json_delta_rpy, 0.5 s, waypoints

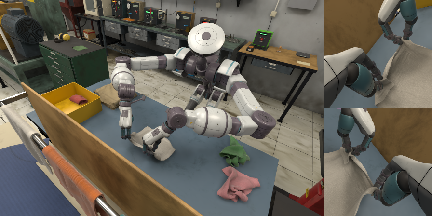R 861 -72 97, 0 1 -100, 83 55 1, 1, tips 20 49 152, 29 71 154, 6 70 154. L 857 100 91, -1 0 -100, -85 53 1, 0, tips 23 -50 152, 31 -70 154, 6 -66 153. Base. Camera 1312 462 825, -65 -45 -61, -60 80 5

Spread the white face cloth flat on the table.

{"right": {"position": {"x": 51.8, "y": -1.9, "z": -39.5}, "rotation": {"roll": -0.2, "pitch": -0.3, "yaw": -0.1}, "grip": 0.00, "thumb": {"thumb_x": 5.1, "thumb_y": 25.1, "thumb_z": -10.4}, "index": {"index_x": -0.3, "index_y": -19.2, "index_z": -7.8}, "middle": {"middle_x": 0.5, "middle_y": -8.6, "middle_z": -4.1}}, "left": {"position": {"x": 50.0, "y": 2.0, "z": -39.3}, "rotation": {"roll": 0.2, "pitch": -0.4, "yaw": 0.1}, "thumb": {"thumb_x": 2.3, "thumb_y": -24.6, "thumb_z": -10.5}, "index": {"index_x": -1.1, "index_y": 17.9, "index_z": -7.1}, "middle": {"middle_x": 0.5, "middle_y": 5.6, "middle_z": -2.8}}, "base": {"forward": -0.1, "left": -0.1, "turn_left": 0.0}}
